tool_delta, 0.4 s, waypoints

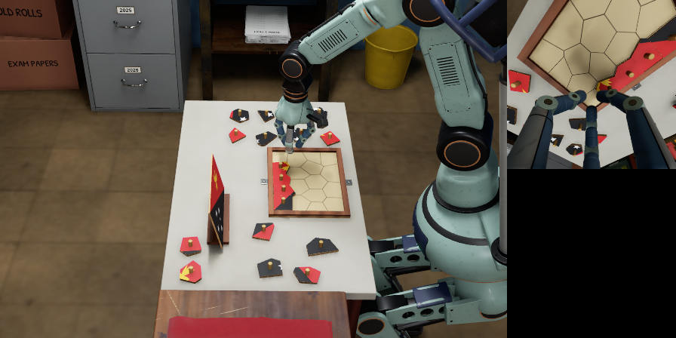R 114 1110 1370, 0 100 0, -96 0 -28, 19, tips 0 -18 146, 15 9 146, -15 9 146. Base. Camera 1178, 1 66 75, 100 -1 0

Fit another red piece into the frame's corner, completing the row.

R469440500501500571501t500500500i501500500m500500500 B500500500
